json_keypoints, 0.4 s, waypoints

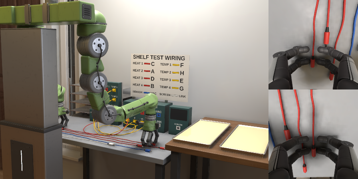R 425 -335 797, 0 0 -100, 100 -1 0, 19, tips 19 -18 130, 18 17 130, -18 17 130, -18 -17 130. L 431 340 797, 0 0 -100, -100 4 0, 19, tips 19 17 130, 18 -17 130, -18 -17 130, -18 16 130. Base. Camera -1042 -1033 1351, 87 47 -14, 48 -88 1
{"right": {"points": [424.4, -335.8, 917.2, 405.2, -335.3, 797.1, 443.9, -335.7, 797.2], "thumb": [18.6, -17.7, 130.3], "index": [18.4, 17.1, 130.3], "middle": [-18.4, 17.3, 130.2], "ring": [-18.4, -17.0, 130.2]}, "left": {"points": [430.1, 341.0, 917.2, 411.3, 341.1, 797.1, 450.0, 339.7, 797.3], "thumb": [18.5, 17.5, 130.3], "index": [18.4, -17.3, 130.5], "middle": [-18.4, -16.9, 130.3], "ring": [-18.4, 16.3, 130.2]}, "base": [0.0, 0.0, 0.000]}

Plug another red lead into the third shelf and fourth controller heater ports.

{"right": {"points": [424.2, -335.3, 915.9, 409.8, -334.9, 795.9, 438.9, -335.2, 795.9], "thumb": [18.6, -12.6, 130.3], "index": [18.4, 12.4, 130.4], "middle": [-18.4, 12.3, 130.3], "ring": [-18.4, -13.1, 130.2]}, "left": {"points": [430.0, 340.8, 916.6, 416.0, 340.7, 796.6, 444.7, 339.4, 796.6], "thumb": [18.5, 12.5, 130.3], "index": [18.4, -12.5, 130.5], "middle": [-18.4, -12.0, 130.4], "ring": [-18.4, 11.5, 130.3]}, "base": [0.2, 0.0, 0.000]}
